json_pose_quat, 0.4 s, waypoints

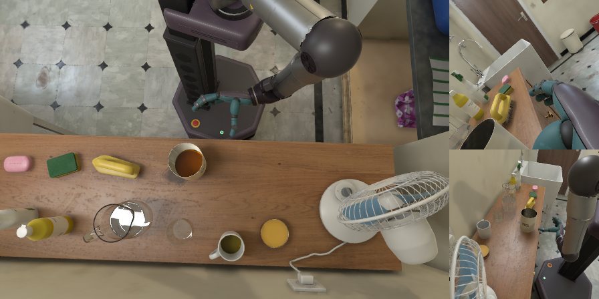R 106 -315 144, -26 -94 -23, -96 27 1, 96, tips 15 -23 117, 21 117 117, 4 118 119, -13 118 115, -28 113 96. Camera 222 -519 976, -6 16 -99, 94 33 -1
{"arm": {"position": [0.106, -0.315, 0.144], "rotation": [0.495, 0.477, -0.624, 0.371], "gripper": 0.096, "thumb": [0.015, -0.023, 0.117], "index": [0.021, 0.117, 0.117], "middle": [0.004, 0.118, 0.119], "ring": [-0.013, 0.118, 0.115], "little": [-0.028, 0.113, 0.096]}}

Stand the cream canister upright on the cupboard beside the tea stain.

{"arm": {"position": [0.105, -0.314, 0.145], "rotation": [0.496, 0.476, -0.624, 0.371], "middle": [0.004, 0.117, 0.119], "ring": [-0.012, 0.118, 0.115], "little": [-0.028, 0.115, 0.095]}}
